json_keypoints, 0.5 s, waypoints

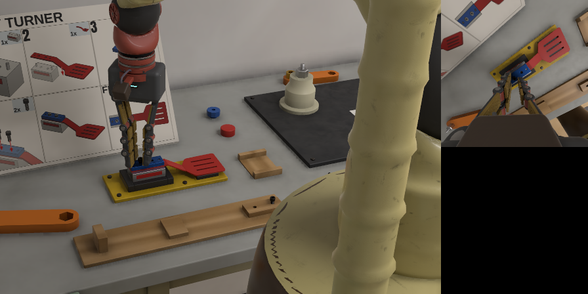R 662 -123 892, 0 1 -100, -82 -58 0, 16. Camera -262 595 1594, 61 -61 -51, -70 -72 3
{"arm": {"points": [662.6, -123.9, 1012.5, 677.1, -112.8, 892.5, 647.7, -133.5, 892.5]}}

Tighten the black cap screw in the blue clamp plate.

{"arm": {"points": [661.0, -130.5, 1012.7, 656.0, -112.7, 892.8, 664.1, -147.8, 892.6]}}
